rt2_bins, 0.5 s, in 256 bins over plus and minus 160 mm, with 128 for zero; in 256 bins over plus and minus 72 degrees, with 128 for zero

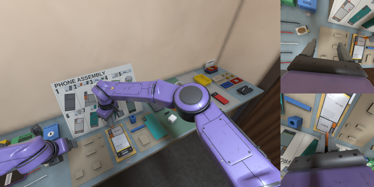R 565 33 892, 1 0 -100, -74 67 -1, 11. L 455 224 909, 49 -3 -87, 22 -96 15, 70. Base. Camera 131 -18 1450, 73 -17 -66, -22 -97 0

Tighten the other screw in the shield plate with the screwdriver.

0 128 128 128 128 128 133 255 128 128 128 128 128 128 66 128 128 128
